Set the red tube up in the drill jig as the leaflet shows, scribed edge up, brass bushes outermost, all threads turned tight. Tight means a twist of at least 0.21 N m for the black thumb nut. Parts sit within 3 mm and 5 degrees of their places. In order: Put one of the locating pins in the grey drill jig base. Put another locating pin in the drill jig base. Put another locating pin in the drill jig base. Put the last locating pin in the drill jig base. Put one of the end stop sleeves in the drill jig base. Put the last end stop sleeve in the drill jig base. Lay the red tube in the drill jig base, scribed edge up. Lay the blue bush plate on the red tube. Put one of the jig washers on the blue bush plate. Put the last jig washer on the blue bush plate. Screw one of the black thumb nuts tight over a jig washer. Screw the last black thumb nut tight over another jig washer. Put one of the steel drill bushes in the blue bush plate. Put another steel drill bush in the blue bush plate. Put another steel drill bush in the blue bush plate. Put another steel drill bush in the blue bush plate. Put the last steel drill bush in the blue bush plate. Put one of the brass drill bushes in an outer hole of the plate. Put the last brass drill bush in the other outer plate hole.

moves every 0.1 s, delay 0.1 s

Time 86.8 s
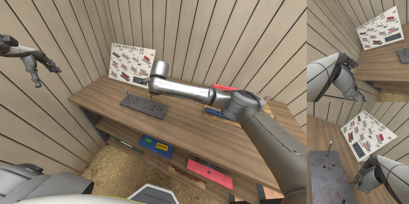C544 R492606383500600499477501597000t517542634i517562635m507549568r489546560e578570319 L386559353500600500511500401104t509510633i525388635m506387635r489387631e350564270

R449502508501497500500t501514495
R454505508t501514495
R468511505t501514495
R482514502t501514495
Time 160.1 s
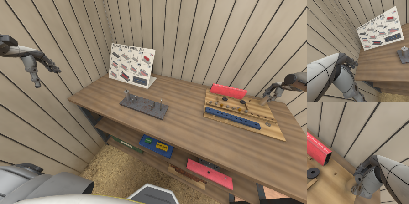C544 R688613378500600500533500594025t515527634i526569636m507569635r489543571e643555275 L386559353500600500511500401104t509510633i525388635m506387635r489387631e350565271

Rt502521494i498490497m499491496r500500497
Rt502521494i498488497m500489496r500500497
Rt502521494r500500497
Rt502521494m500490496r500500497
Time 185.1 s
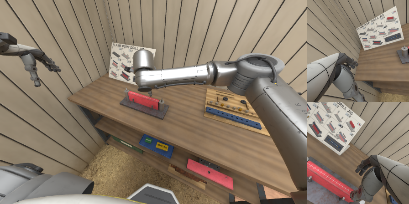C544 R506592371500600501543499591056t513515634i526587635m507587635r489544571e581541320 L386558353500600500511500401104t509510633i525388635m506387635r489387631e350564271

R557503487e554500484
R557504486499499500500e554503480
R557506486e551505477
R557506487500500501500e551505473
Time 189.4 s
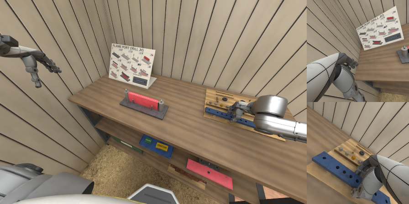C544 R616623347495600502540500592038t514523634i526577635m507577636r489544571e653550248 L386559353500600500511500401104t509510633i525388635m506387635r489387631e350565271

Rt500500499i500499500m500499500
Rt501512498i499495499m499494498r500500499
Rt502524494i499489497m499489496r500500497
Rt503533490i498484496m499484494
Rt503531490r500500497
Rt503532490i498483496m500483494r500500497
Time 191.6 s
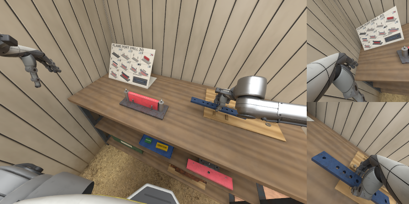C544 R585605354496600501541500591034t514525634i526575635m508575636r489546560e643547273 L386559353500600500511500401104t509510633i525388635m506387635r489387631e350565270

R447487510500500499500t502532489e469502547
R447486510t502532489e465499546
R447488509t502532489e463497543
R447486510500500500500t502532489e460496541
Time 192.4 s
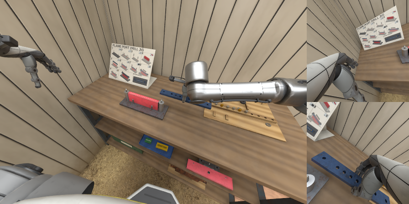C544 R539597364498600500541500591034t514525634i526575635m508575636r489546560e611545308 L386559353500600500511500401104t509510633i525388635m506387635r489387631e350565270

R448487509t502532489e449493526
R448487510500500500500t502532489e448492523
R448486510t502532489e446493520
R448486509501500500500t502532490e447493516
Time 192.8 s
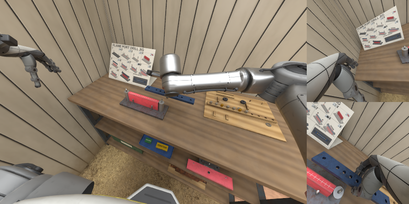C544 R516593369499600499542501591034t514525634i526575635m508575636r489546560e589542318 L386559353500600500511500401104t509510633i525388635m506387635r489387631e350565270

R448486509501500500500t502532490m498483493e445493513
R449487509t502532490e445495510
R455491508501500500500t502532489e452496506
R463496507t502532489e459490502
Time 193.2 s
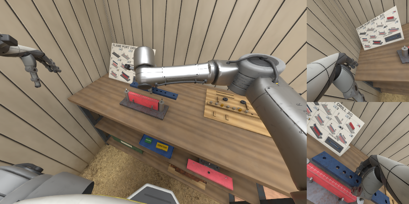C544 R494590373500600499542501591034t514525634i525575635m506575636r489546560e568540322 L386559353500600500511500401104t509510633i525388635m506387635r489387631e351564270

R474503504t502532489e469487500
R486506502t502532489e481495500
R496504500t502532489e493500500
Rt502532489
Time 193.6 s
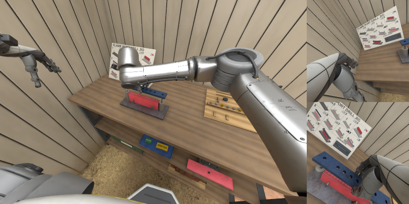C544 R484593375500600500542500591034t514525634i525575635m506575636r489546560e559537322 L386559353500600500511500401104t509510633i525388635m506387635r489387631e351564270

Rt502532489
Rt502532489
Rt501532489
Rt501532489
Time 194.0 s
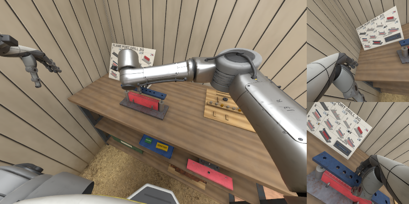C544 R484593375500600500542500591034t514525634i525575635m506575636r489546560e559537322 L386559353500600500511500401104t509510633i525388635m506387635r489387631e350564270

Rt501532489
R502495498t501532489
Rt501532489
Rt501532489
Rt501532489
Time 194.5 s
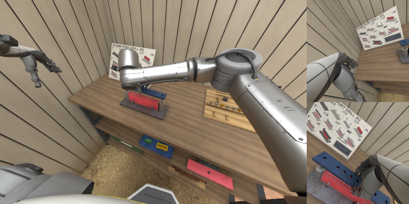C544 R484593375500600500542500591034t514525634i525575635m506575636r489546560e560537322 L386559353500600500511500401104t509510633i525388635m506387635r489387631e351564270

Rt501532489
Rt501532489
Rt501532489
Rt500532489
Rt500532489
Rt500532489
R501498498t500532489
R501503497499499500500t500532489m500483493
R500506497499499499500t500532489
R500505498t500532489
R501502498t500532489
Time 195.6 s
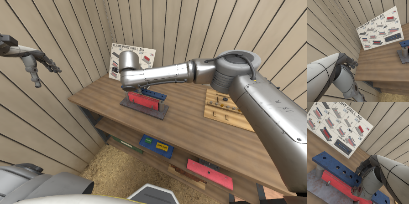C544 R484596375501600499541501591034t514525634i525575635m507575636r489546560e559539322 L386559353500600500511500401104t509510633i525388635m506387635r489387631e350564270

R501501498t500532489
R501501498t500532489
R501502499t500532489
R501501499t500532489
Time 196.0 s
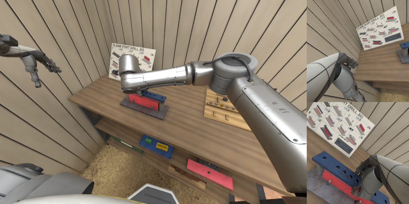C544 R484598375501600499541501591034t514525634i525575635m507575636r489546560e559541323 L386559353500600500511500401104t509510633i525388635m506387635r489387631e350564270

Rt499532489
Rt499532489
Rt499532489
Rt499532489
R500494498t499532489
R499492497t499532490
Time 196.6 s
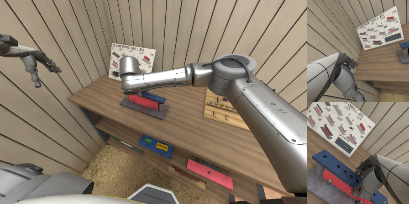C544 R484599375500600499541501591034t514525634i525575635m507575636r489546560e559541323 L386559353500600500511500401104t509510633i525388635m506387635r489387631e350564270

R498491497t499532490
Rt499532490
R500494499t499532489
R503495500t499532489
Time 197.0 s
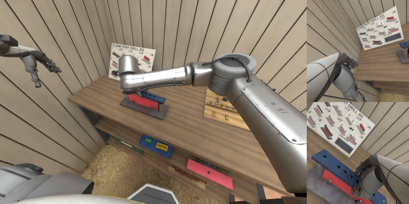C544 R484598375501600499541501591034t514524634i525575635m507575636r489546560e559541323 L386559353500600500511500401104t509510633i525388635m506387635r489387631e350564270

R504495501t499532489
Rt499532489
Rt499532489
R499496499t499532489
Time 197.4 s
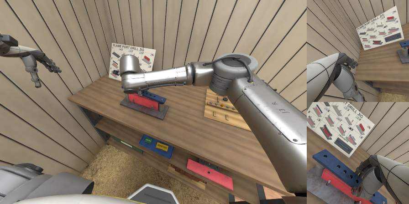C544 R485598375500600499541501591034t514524634i525575635m507575636r489546560e560541323 L386559353500600500511500401104t509510633i525388635m506387635r489387631e351564270

R498496500t499532489
Rt499532489
R500496497t499532489i499485496
R501496495t499532489
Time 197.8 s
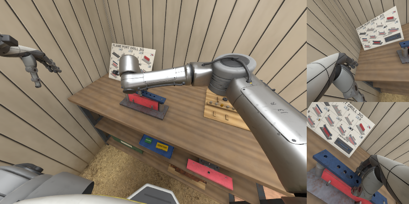C544 R484599375501600499541501591034t514524634i525575635m507575636r489546560e559541323 L386559353500600500511500401104t509510633i525388635m506387635r489387631e350564270

R501496494t499532489
Rt498532489
R502496498t498532489
R501497500t498532489
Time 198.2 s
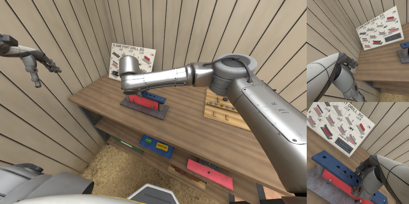C544 R484599374500600499541500591034t514524634i526575635m507575636r489546560e560541323 L386559353500600500511500401104t509510633i525388635m506387635r489387631e351564270

R500498500t498532489
R500497499t498532489
Rt498532489
Rt498532489
Rt498532489
R501495499t498532489
R501491499t498532489
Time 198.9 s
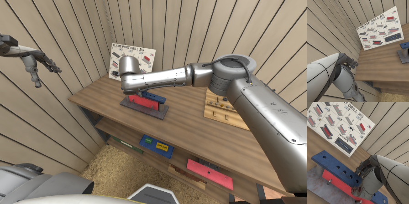C544 R484599375501600499541501591034t514524634i526575635m507575636r489546560e559541323 L386559353500600500511500401104t509510633i525388635m506387635r489387631e350564270

R501487499t498532489
R501485498t498532489
R501485498t498532489
R500486498t498532489e497492499
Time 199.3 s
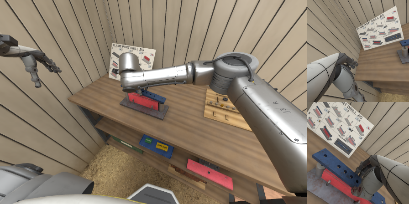C544 R484595375500600499541501591034t514524634i526575635m507575636r489546560e559539323 L386559353500600500511500401104t509510633i525388635m506387635r489387631e350564270

R499488499t498532489e496492499
R499491499t498532489e495497500
Rt498532489e496499500
Rt498532489
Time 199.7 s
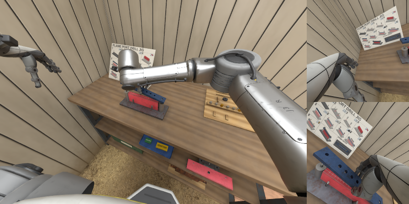C544 R484593375501600499541501591034t514524634i526575635m507575636r489546560e559538322 L386559353500600500511500401104t509510633i525388635m506387635r489387631e350565270

Rt498532489
Rt498532489
Rt498532489
Rt498532489
Rt498532489
Rt498532489
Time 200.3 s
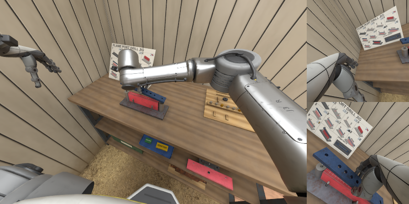C544 R484593375501600499541501591034t514524634i526575635m507575636r489546560e559538322 L386559353500600500511500401104t509510633i525388635m506387635r489387631e350565270

Rt498532489
R499493498t498532489
R499490498499500499500t498532489
R499484499498500497500t498532489
R497481500498500494500t498532490
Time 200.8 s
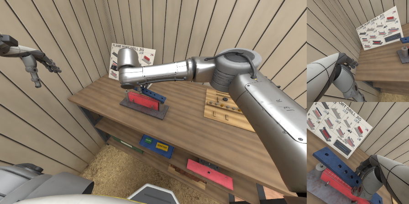C544 R484591375503600497541501591034t514524634i526575635m507575636r489546560e558536322 L386559353500600500511500401104t509510633i525388635m506387635r489387631e350564270

R495484500497500492500t498532490
R496500500496500491500t501516494i498489497m500492498
R499512500497501492500t499508497i499492498m500495500
R500514500498501494500t496481508i501507503m501509506r500497511
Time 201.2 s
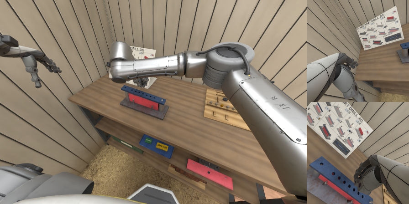C544 R484590376514599493542501591000t519552627i524561633m506557630r489546560e550534322 L386560353500600500511500401104t509510633i525388635m506387635r489387631e351564271

Rt497485508i501504503m500506506
R501501498t498490506i501502502m500502504
Rt500502502i500497501
Rt501506500i500495500m500495500
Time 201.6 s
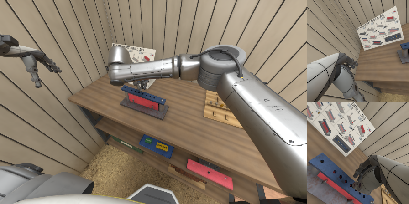C544 R484592376517598492542500591007t517539635i525564635m506561635r489543571e548535322 L386559353500600500511500401104t509510633i525388635m506387635r489387631e351564271

Rt501506500i500495500m500495500
R496498500501500501500t499495500i500502500m500505500
R489495502503499504500t498490500i500507500m500510500
R482492504505499507500t498487500i500511500m500513500
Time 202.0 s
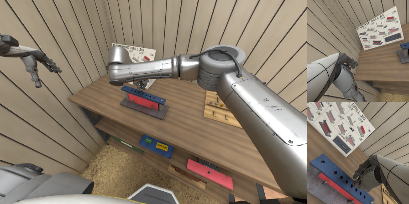C544 R481591377515599494542500591009t516538635i525564636m506564635r489543571e547535321 L386559353500600500511500401104t509510633i525388635m506387635r489387631e351564270

R478491505507498510500t498488499i500511500m500512500
R477494505508498512500t498489499i500511500m500511500
R478497505508498512500t498489500i500511500m500511500
R482502504507498509500t498489500i500511500m500511500
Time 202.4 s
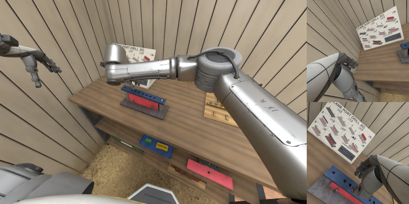C544 R471589380499600504540497592038t514523634i525578636m507579635r489543571e545537322 L386559353500600500511500401104t509510633i525388635m506387635r489387631e351564271

R488509502505499506500t499491500i500509500m500509500
R494510500503499504500
hold
R501500499
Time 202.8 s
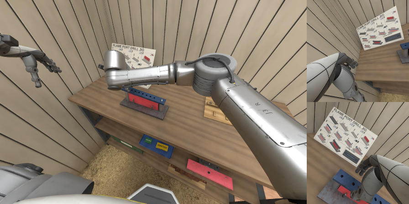C544 R467592381494599509539494592056t513515634i525587636m507587635r489543571e545541322 L386559353500600500511500401104t509510633i525388635m506387635r489387631e351564270

hold
hold
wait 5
R501506499t501505500i500497500m500497500e496502500
R501512499499501500500t501506500i500495500m500495500e497505499
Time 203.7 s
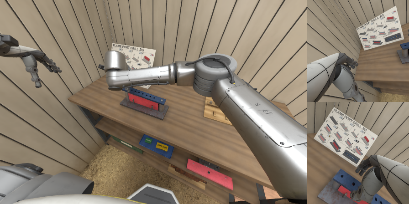C544 R467593381493599509539495592056t513515634i525587636m507587635r489543571e545541322 L386559353500600500511500401104t509510633i525388635m506387635r489387631e351564270

R502513498t501506500i500495500m500495500
R501510498t501504500i500495500m500495500
R501506499t501503500i500495500m500495500
R501504498t501503500i500495500m500495500
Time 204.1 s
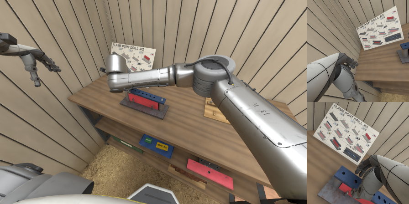C544 R467597381494599508539496592043t514522634i525581636m507581635r489543571e545542322 L386558353500600500511500401104t509510633i525388635m506387635r489387631e351564271

R501502498t501503500i500495500m500495500
Rt501504500i500495500m500495500
Rt500505499i500497499m500497499
R500499499t501517496i499492498m500492497r500501498
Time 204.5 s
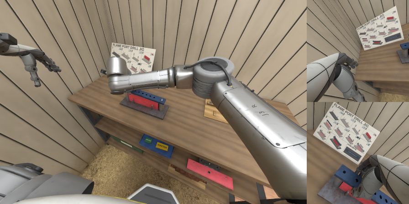C544 R467598381494599508539495592036t514524634i526576635m507577635r489543571e545543322 L386558353500600500511500401104t509510633i525388635m506387635r489387631e351564271

Rt503529491i498486496m500487495r500500497
Rt503532490i498484496m500486495r500500497
Rt503532490i498483496m499484495r500500497
Rt503531490r500500497
Rt503532490r500500497
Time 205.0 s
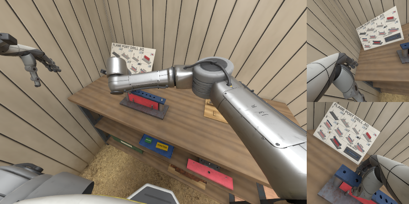C544 R467598381494599508539495592034t514525634i525575635m507576635r489544567e545543322 L386558353500600500511500401104t509510633i525388635m506387635r489387631e350564271

Rt503532489r500501497
Rt503532489m500485494r500501497
Rt503532489r500501497
Rt503532489r500501497
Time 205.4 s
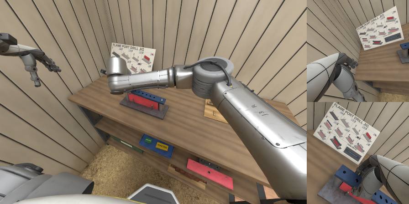C544 R467598381494599508539495592034t514525634i525575636m507576635r489545563e545543322 L386558353500600500511500401104t509510633i525388635m506387635r489387631e350564271

Rt503532489
Rt502532489r500501499
R501499500499500501500t502532489r500501499
R502499501498501502500t502532489
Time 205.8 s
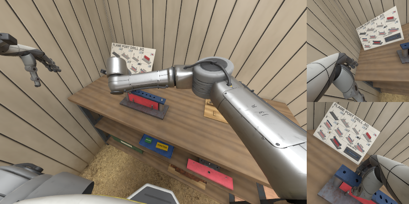C544 R467598381493599508539496592034t514525634i525575636m507576635r489546561e545543322 L386558353500600500511500401104t509510633i525388635m506387635r489387631e350564271

R502499502497502502500t502532489i499484495
R502499503497502501500t502532489
R502499503497501501500t502533490i499485496
R502500503498501501500t503533489
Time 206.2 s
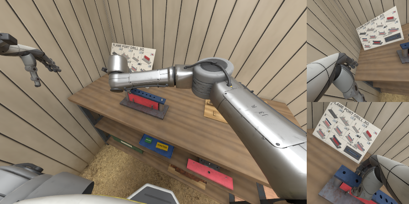C544 R467598382491600503541500591034t514524634i526574635m507574635r489546560e545544322 L386558353500600500511500401104t509510633i525388635m506387635r489387631e351564271

R502500503499501500500t503533489i498487496m499487495
Rt503534489
R502501502500501500500t503534489
R502501502500501500500t503534489
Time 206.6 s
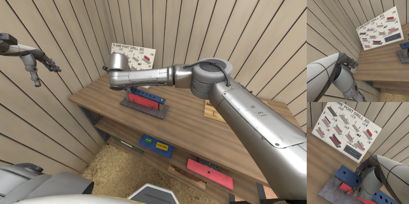C544 R467598383491600502542502591034t514523634i525573635m506574635r489546560e544544322 L386558353500600500511500401104t509510633i525388635m506387635r489387631e351564271

R502501502500501499500t503534489
R501502501t503534489m500488496
R501503501499500499500t503534489
R501503501499500499500t503534489
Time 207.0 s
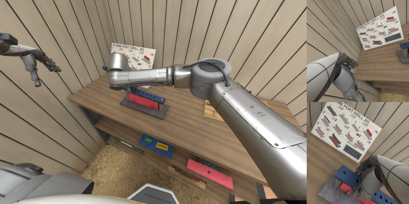C544 R467598383492600501542502591034t514523634i525573635m507574634r489546560e543544322 L386558353500600500511500401104t509510633i525388635m506387635r489387631e351564271

Rt503534489
R501503500t503534489
Rt503534489
Rt502534489i499487497
Rt502534489
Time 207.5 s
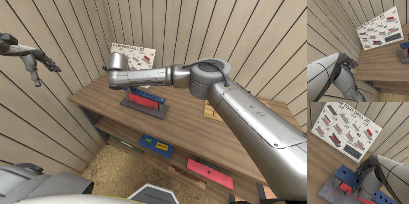C544 R467598383493600501542503591034t514523634i525573635m507574634r489546560e543544322 L386558353500600500511500401104t509510633i525388635m506387635r489387631e350564271

R501501500501500501500t502534489
R502499500501500502500t502534489
R502498500501500502500t503535489
R502497500501500502500t503535489
Rt503535489
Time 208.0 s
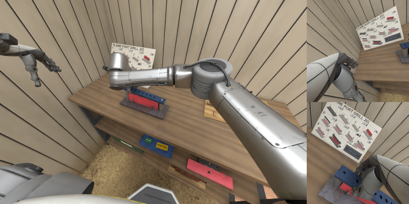C544 R467598383490600502542503591034t514524634i526574635m507574635r489546560e545544322 L386558353500600500511500401104t509510633i525388635m506387635r489387631e350564271

R502497500t502534489m499487495
R501497500t502534489m499486495
Rt502533489i498485496
Rt502533489
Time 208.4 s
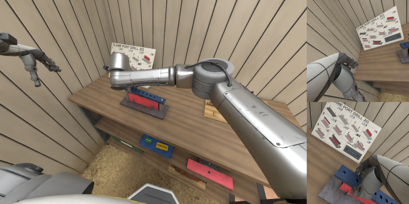C544 R468598383490599502542503591034t514525634i526575636m506575635r489546560e545544322 L386558353500600500511500401104t509510633i525388635m506387635r489387631e351564271

Rt502533489
Rt502533489
Rt502533489
Rt502533489
R501498498t502533489
R500499498500500499500t502533489
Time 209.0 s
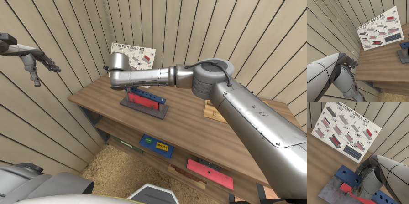C544 R468598383490599502542503591034t514525634i525575636m506575635r489546560e546544322 L386558353500600500511500401104t509510633i525388635m506387635r489387631e351564271

R500500499499500498500t502533489
R500501499499500498500t502533489
R500501499499500498500t502533489
R500502498499500498500t502533489
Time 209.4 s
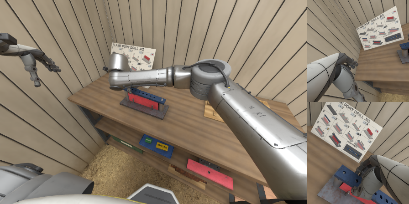C544 R468600383493600500542503591034t514525634i525575636m506575635r489546560e543545322 L386558353500600500511500401104t509510633i525388635m506387635r489387631e351564271

R500502498499500497500t502533489
R500503498499500497500t502533489e489499498
R501503498499500498500t501533489e491495498
R501505499499500498500t501533489e490495498
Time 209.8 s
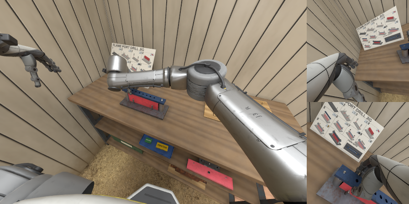C544 R468602383496600499542503591034t514525634i525575636m506575635r489546560e540544321 L386559353500600500511500401104t509510633i525388635m506387635r489387631e351564271

R500506499499500498500t501532489e489498498
R500507499499500498500t501533489e489498498
R501508498t501532489m500486495e493496498
R501508499499500499500t501532489e494497498
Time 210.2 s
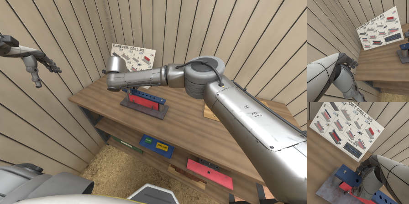C544 R467602384499600499542502591034t514525634i525575635m506575635r489546560e538541321 L386559353500600500511500401104t509510633i525388635m506387635r489387631e351564271

Rt501532489e494501499
R500507498t501533489
Rt501533489i499486496
Rt501533489
R501506498t501533489
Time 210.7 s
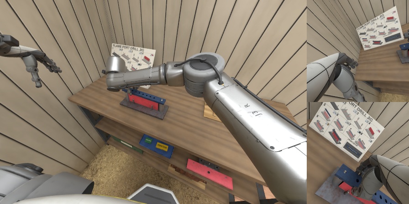C544 R467603384499600498543502590034t514524634i526574635m507574634r489546560e537540321 L386559353500600500511500401104t509510633i525388635m506387635r489387631e350564271

R501502498500500502500t501533489
R502498498501500504500t501533489m499487496
R502496498501499504500t501533489
R502494499501500503500t501533489
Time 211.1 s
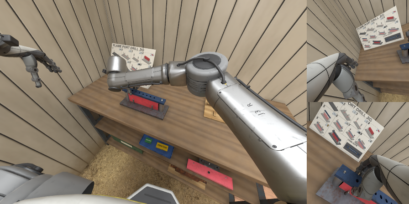C544 R468602383496600499542502591034t514524634i526574635m506575635r489546560e540540321 L386559353500600500511500401104t509510633i525388635m506387635r489387631e351564270

Rt501533489
Rt501533489
R501497499t501533489
Rt501533489i498485496
